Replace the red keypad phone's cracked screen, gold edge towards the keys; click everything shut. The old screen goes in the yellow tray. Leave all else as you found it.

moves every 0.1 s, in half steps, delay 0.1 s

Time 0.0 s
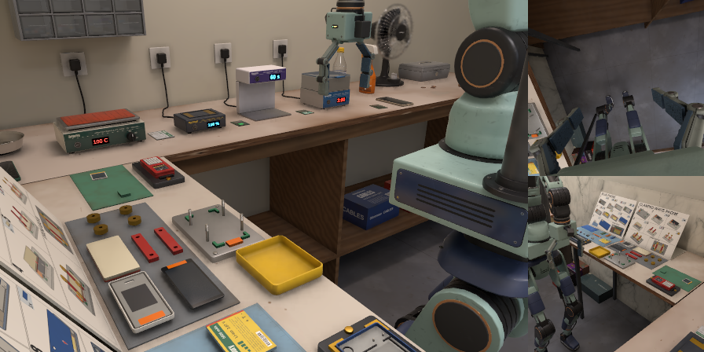C522 R547553514500600499579500561138e579437447

hold
B501499502
B505496509
B510492518
B516488528
B521485537
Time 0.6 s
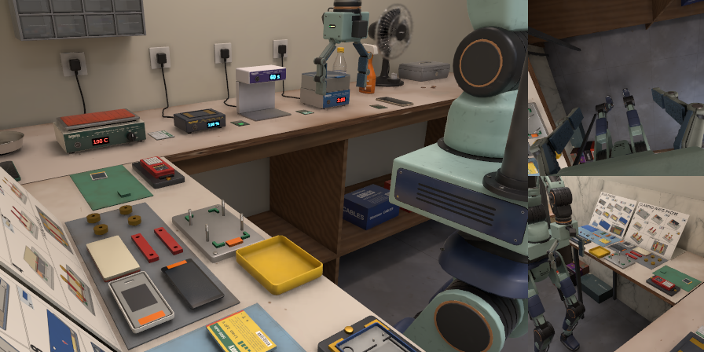C522 R543553516500600500577500564138e577437451

B526482544
B530479552
B534476559
B537474565
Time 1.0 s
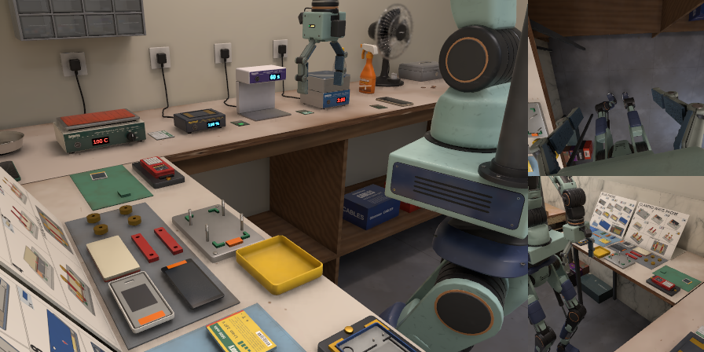C522 R531553521500600500569500573138e573437460

B540472570
B543471574
B545470577
B547469580
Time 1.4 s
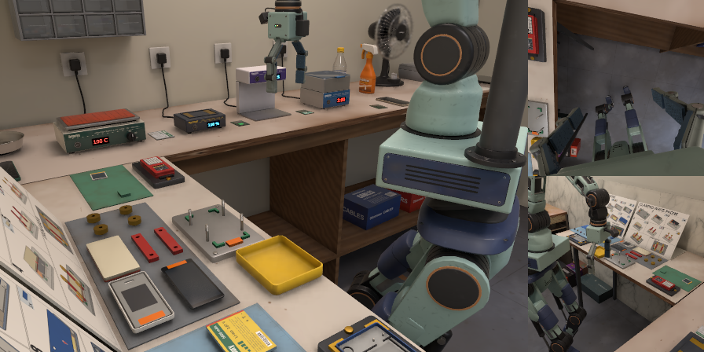C522 R509553527500600500552500585138e563437475

B547468581
B548468582
B547469580
B547469581
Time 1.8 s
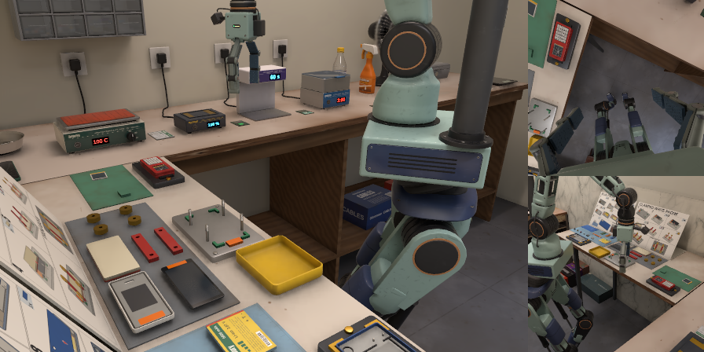C522 R482554527500600500530500595138e547437490

B544470575
B542471572
B538474566
B535476561
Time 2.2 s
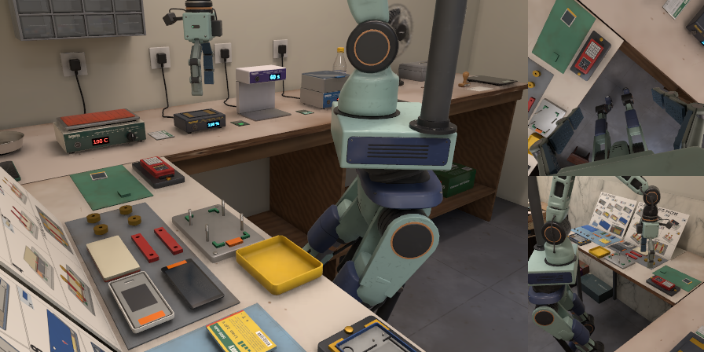C522 R457553522501600500507500600138e529437501

B531478555
B527481548
B523484540
B517487531
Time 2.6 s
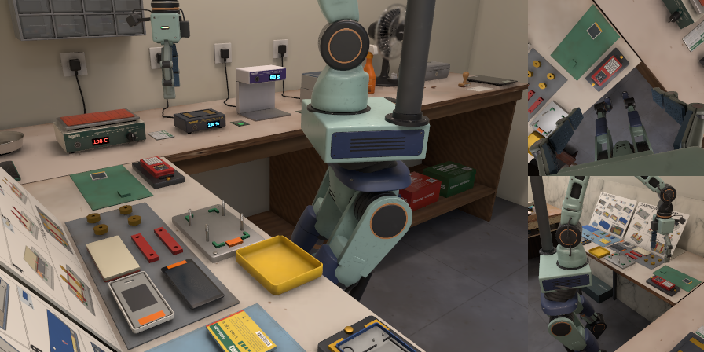C522 R440554514501600500490500599138e514437505

B512490523
B507494513
hold
hold
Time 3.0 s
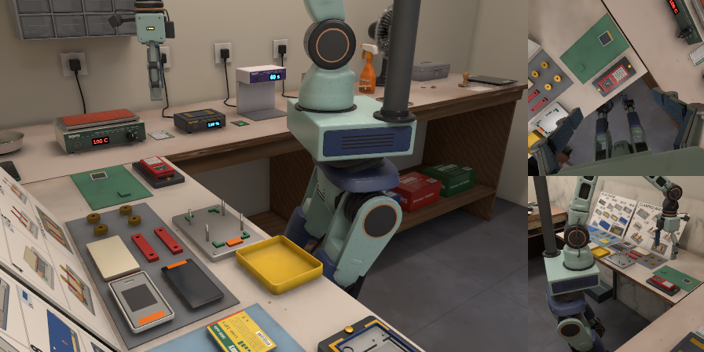C522 R433554509501600500482500598138e508437506

hold
hold
hold
R500504500500514500460
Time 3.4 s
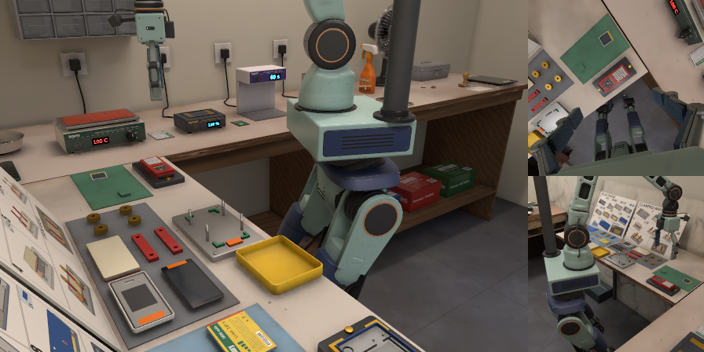C522 R434553509501600500483500598138e508437506

R498510498500530500460
R496520499500540500460
R495530497500548500460
R493542497500554500460
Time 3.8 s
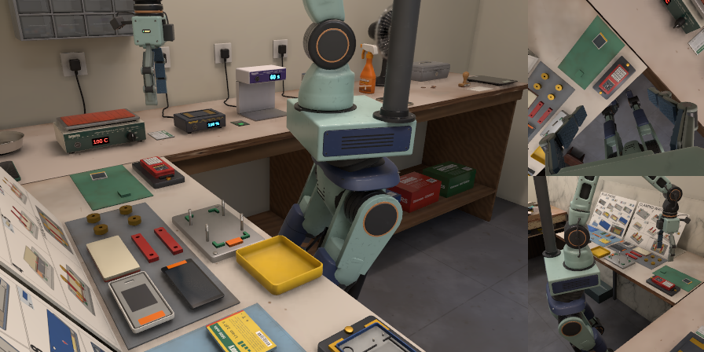C522 R433556509501600500502500600120e507438506

R491550497500556502460
R491556495500556502467
R491560497500560500500
R491562497500558500500
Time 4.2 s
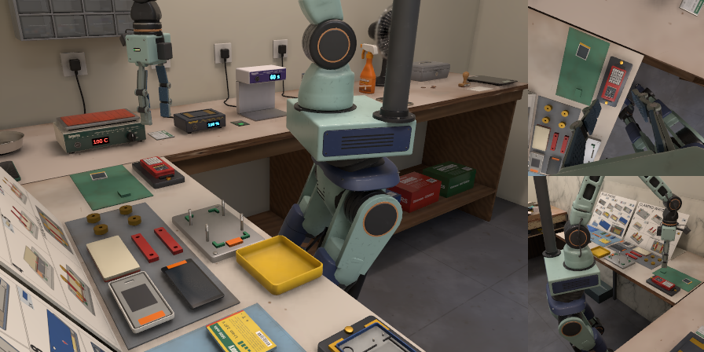C522 R431568508500600500548500588059e497442504

R491560497500554502500
R493558497500548502500
R495554497500542502500
R496550499500530502500
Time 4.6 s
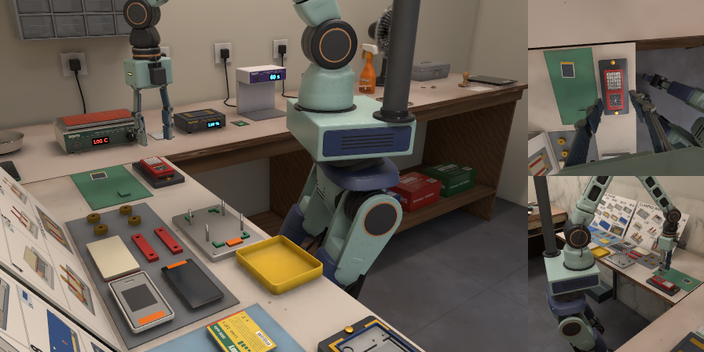C522 R430580508501600500575500566059e490445501

R498542500500516502500
R500530500498508500500
R500518500
R500508500
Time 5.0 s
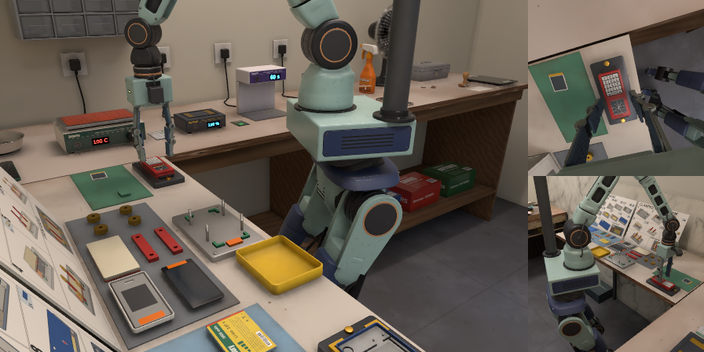C522 R430589508500600500585500553059e483450500

hold
hold
R500500500
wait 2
R500506500
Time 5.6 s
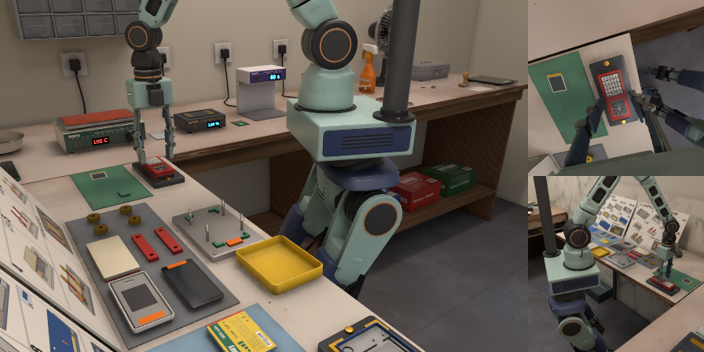C522 R430590508500600500585500553059e482450500

R498512500
R498518500
R498516500
R500512500
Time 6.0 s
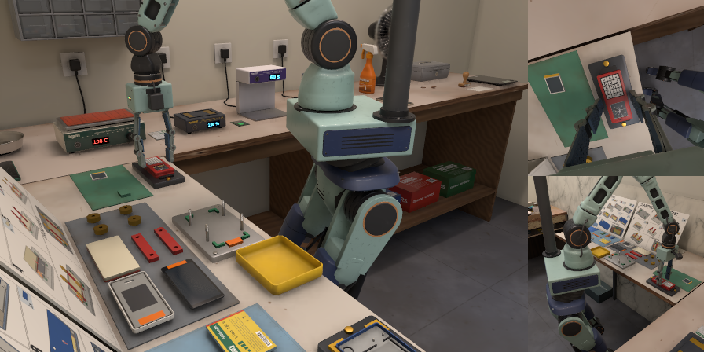C522 R429593508500600500585500553059e480452500

hold
hold
R500500500500500500477
hold
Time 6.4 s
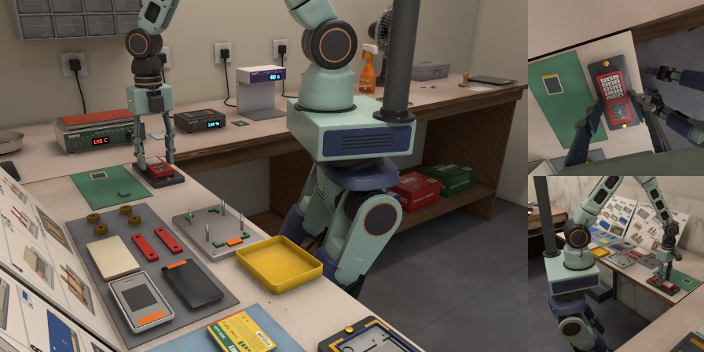C522 R429594508500600500585500553058e480452500

hold
hold
hold
hold
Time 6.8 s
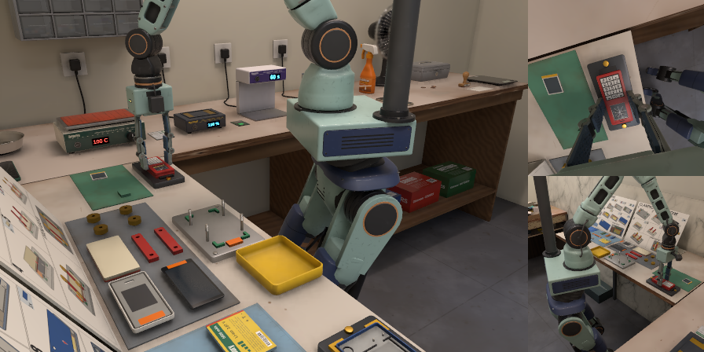C522 R429594508500600500585500553049e480452500

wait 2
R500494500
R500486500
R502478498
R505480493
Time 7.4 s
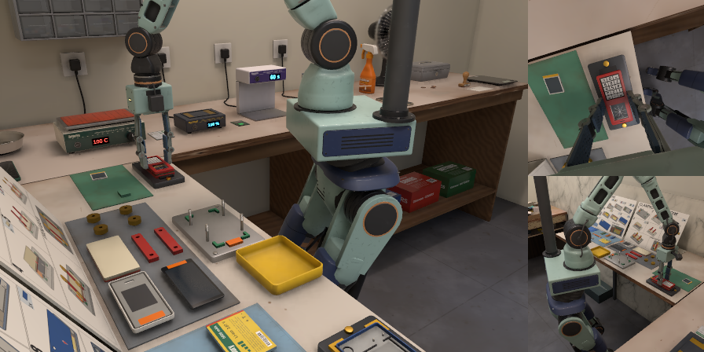C522 R429592508500600499585500553049e481451500

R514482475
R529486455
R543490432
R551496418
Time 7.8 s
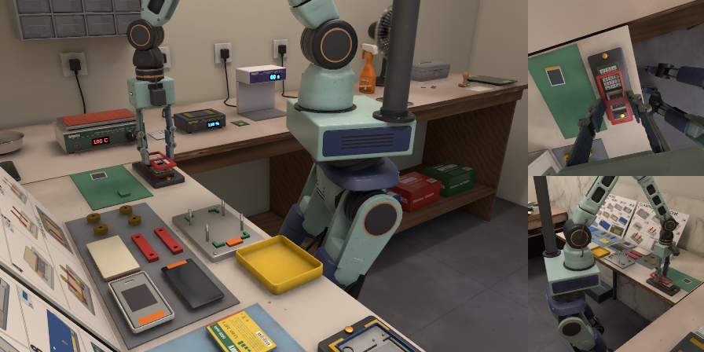C522 R433589503500600500585500553050e485448498

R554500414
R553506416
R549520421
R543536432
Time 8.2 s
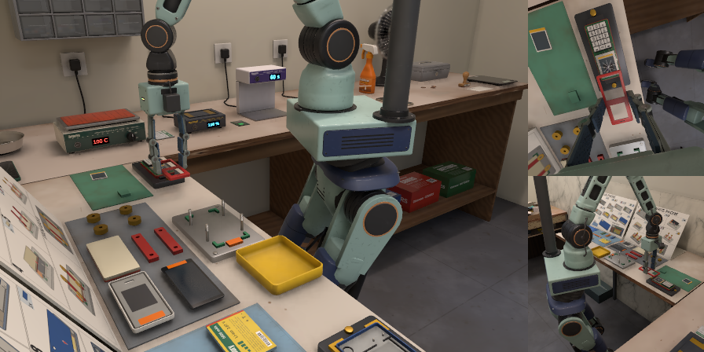C522 R445589482500600500585500553049e493446487

R528544453
R513542480
R505534493
R500520498
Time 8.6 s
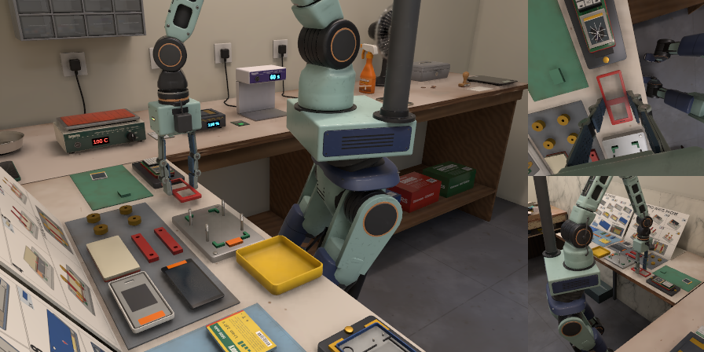C522 R450597474500600500585500553049e490449482

R500508500
R500502500500500500510
hold
hold
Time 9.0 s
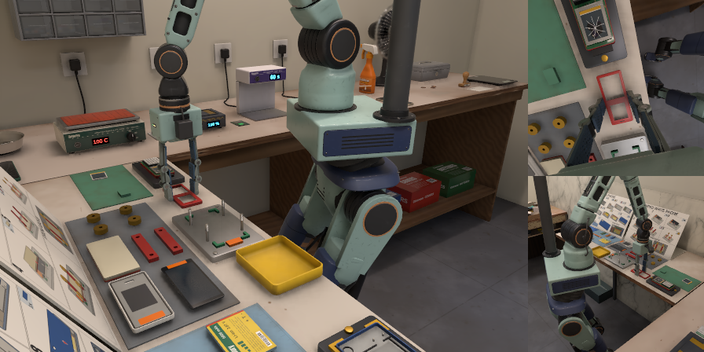C522 R451599474500600500585500553051e488450482

R498502502
hold
hold
hold
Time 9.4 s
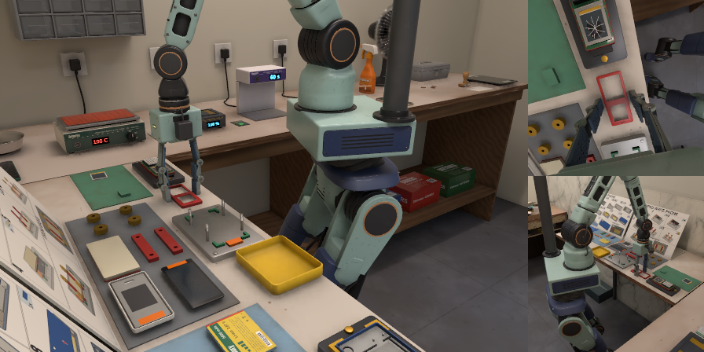C522 R450600474500600500585500553059e487450482

R500486500
R498472502
R492456515
R479446534500500500492
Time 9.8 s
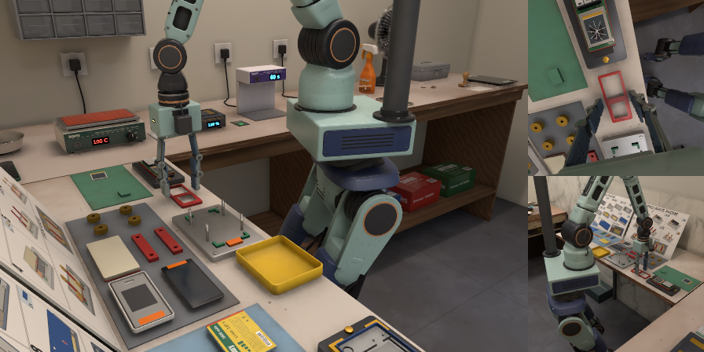C522 R450594475500600500585500553059e492447484

R463458559
R451478579
R446494586
R447500584
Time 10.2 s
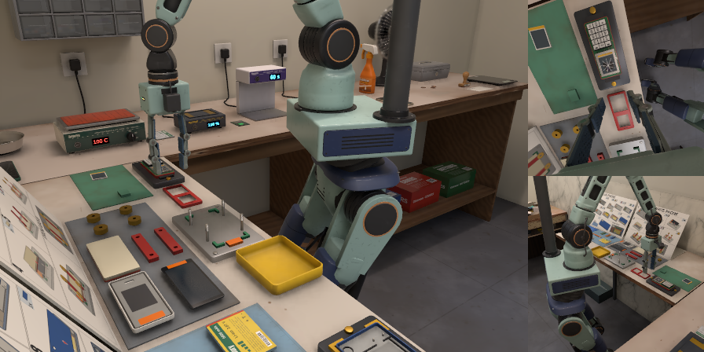C522 R440588491500600499585500553051e490446493

R457504568
R470508550
R482512527
R493512509
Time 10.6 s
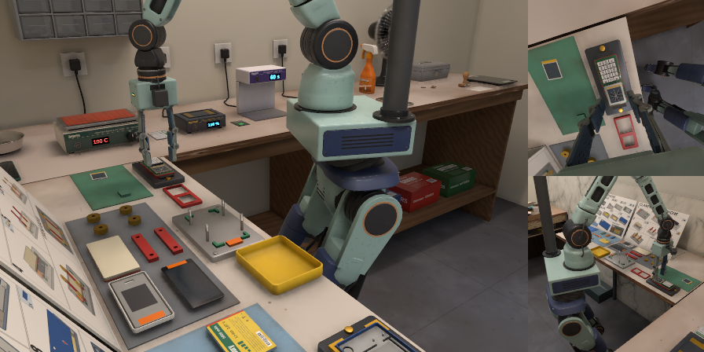C522 R433589502501600499585500553051e486448497

R500508500
hold
hold
hold
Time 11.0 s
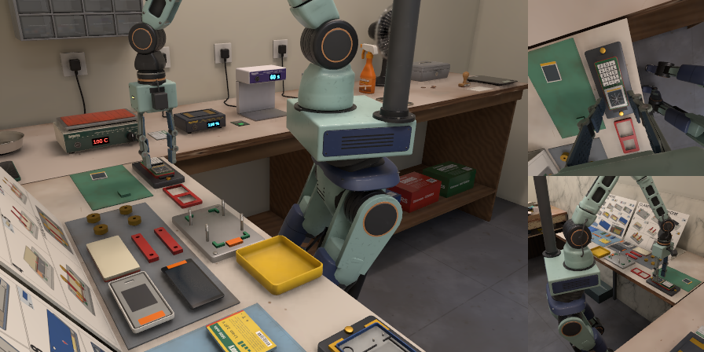C522 R433591502500600500585500553051e484449497

hold
R500506500
R500512500
R500514500
R500514500
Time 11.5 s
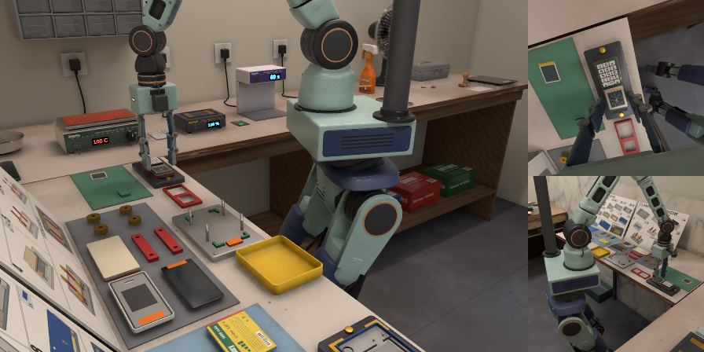C522 R433592502500600500585500553051e483450497

R500510500
R498506500
hold
hold
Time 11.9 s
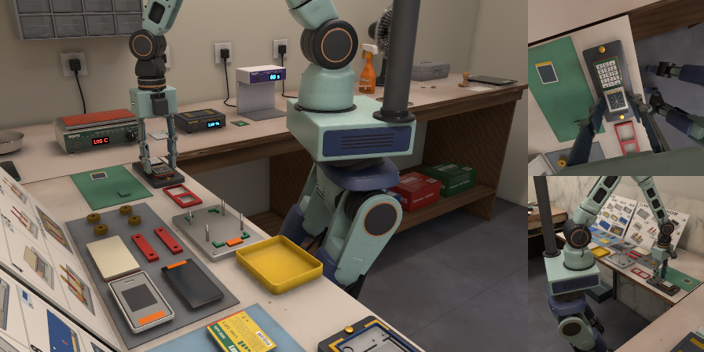C522 R433594502500600500585500553051e482451497

R500500500500500500477
hold
hold
hold
hold
